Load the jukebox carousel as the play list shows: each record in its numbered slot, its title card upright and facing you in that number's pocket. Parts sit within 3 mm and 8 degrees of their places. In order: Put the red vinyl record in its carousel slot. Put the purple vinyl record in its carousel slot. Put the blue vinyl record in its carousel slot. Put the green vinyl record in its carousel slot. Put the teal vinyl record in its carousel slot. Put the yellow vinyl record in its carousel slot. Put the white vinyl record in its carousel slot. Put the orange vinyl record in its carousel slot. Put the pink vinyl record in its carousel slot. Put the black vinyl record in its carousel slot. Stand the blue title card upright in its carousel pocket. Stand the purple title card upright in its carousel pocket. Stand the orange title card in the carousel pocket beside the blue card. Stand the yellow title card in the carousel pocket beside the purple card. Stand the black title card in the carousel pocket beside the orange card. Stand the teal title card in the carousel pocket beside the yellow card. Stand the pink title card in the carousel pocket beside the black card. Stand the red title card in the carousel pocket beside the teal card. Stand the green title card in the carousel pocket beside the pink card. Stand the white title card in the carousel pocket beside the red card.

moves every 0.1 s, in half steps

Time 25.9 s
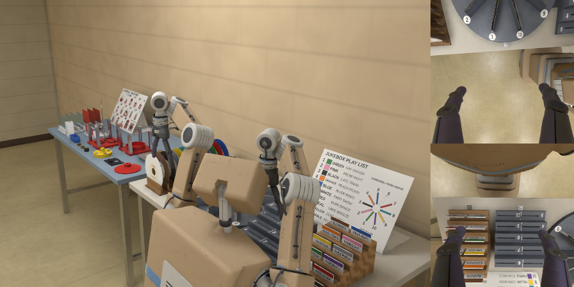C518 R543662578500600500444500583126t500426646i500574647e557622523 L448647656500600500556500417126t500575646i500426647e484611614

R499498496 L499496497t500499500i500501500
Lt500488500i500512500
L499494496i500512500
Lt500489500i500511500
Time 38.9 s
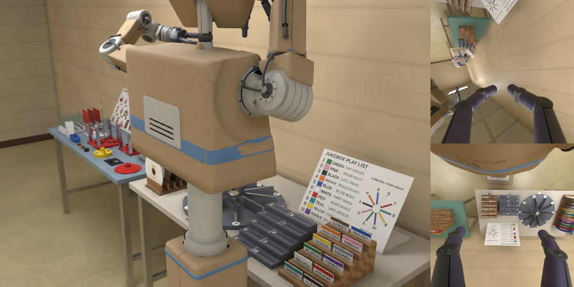C518 R534521572512599509443500582126t500426646i500574647e543484512 L491542676592520468536479591018t500517646i500483646e411541645

L458790545494470597500e500494500
L443756540494472589500
L423720530497474579500
L406690516501476574500
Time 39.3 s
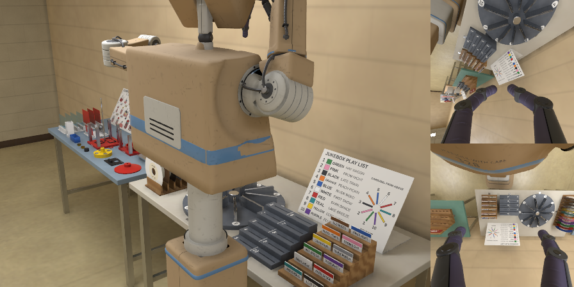C518 R534521573512599509443500582126t500426646i500574647e543485512 L479598686568571482524502597018t500517646i500483646e412541645

L391670504503478568500
L386646496503482562500
L385620490505486556500
L391598487505488550500
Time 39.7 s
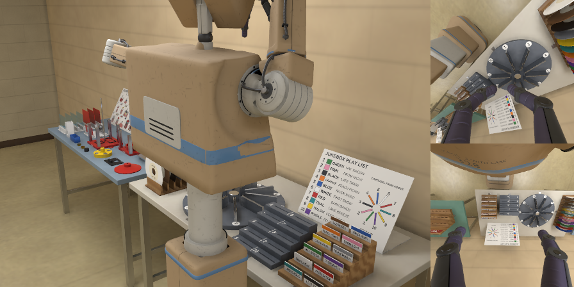C518 R534521572512599509443500582126t500426646i500574647e543485512 L455631687534593489510508599018t500517646i500483646e413542646

L400576484505490544500
L411560483505494537500
L425544484505496531500
L439530488505496525500e509498505
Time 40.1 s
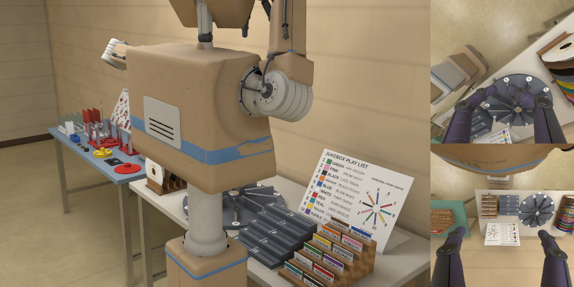C518 R534521573512599509443500582126t500426646i500574647e543485512 L435645684509599493503507600018t500517646i500483646e414543646

L455518490503498518500
L473510491503500511500
L491502495
hold
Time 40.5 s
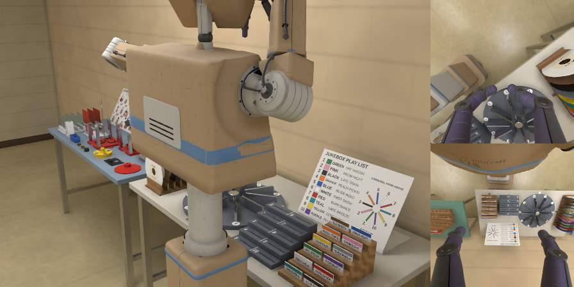C518 R534521573512599509443500582126t500426646i500574647e543485512 L428648683500600495502505600018t500517646i500483646e414542647

L499496496
hold
hold
B500501499
B498503497
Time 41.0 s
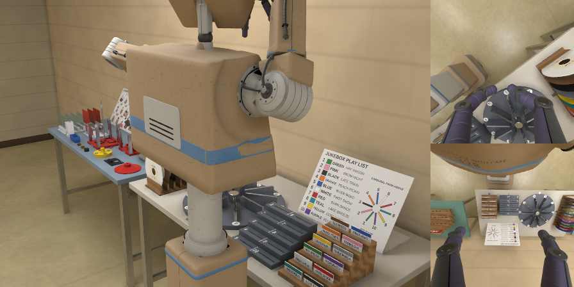C518 R534521573512599509443500583126t500426646i500574647e543485512 L429648684500600495502505600018t500517646i500483646e414542647

B497507494
B495510490
B494514487
B492517484
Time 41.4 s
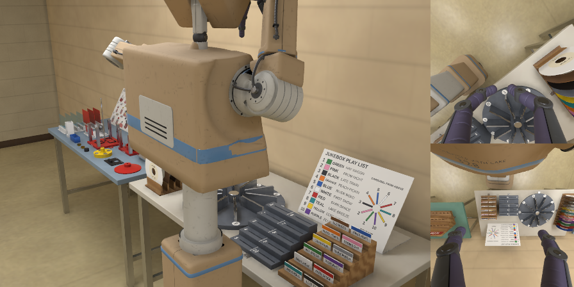C518 R531521574512599508446500584126t500426646i500574647e538485513 L429648688500600495505505600018t500517646i500483646e414542651

B491520481
B489524477
B488526475
B487529472
